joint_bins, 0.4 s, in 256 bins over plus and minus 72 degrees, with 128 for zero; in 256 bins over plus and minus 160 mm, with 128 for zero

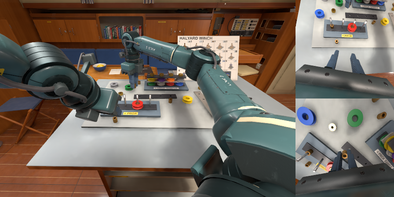R joints 101 45 -91 63 -86 100 2, 568 -362 85, 0 0 -100, 28 -96 0, 17. L joints 149 -5 -123 105 -52 24 36, 384 -155 137, 35 -47 -81, -81 -59 0, 38. Torso joints 252. Base. Head -40 33. Camera 98 -57 369, 64 -54 -55, -64 -77 0

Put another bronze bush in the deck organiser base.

134 130 131 155 135 133 166 0 128 128 128 128 128 128 128 87 128 128 128 128 128 128
